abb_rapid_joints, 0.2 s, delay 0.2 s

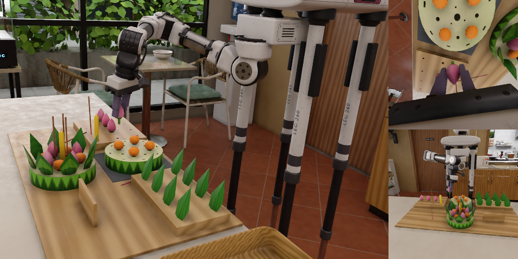R joints 61 107 -86 115 -83 91 -65, 694 -53 145, 9 -18 -98, 87 49 -1, 27. Torso joints 630. Base. Camera 1108 1036 517, -50 -79 -34, -85 52 6
MoveAbsJ [61.4,107.3,-86.3,115.5,-83.1,91.1,-65.5], vmax, fine, tool0;
g_MoveTo 27.0;
Set_torso [630.1];
Set_base [0.0,0.0,0.0];

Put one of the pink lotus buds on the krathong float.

MoveAbsJ [45.4,107.4,-91.2,109.0,-82.8,91.4,-49.1], vmax, fine, tool0;
g_MoveTo 0.0;
Set_base [-0.2,-0.2,0.0];
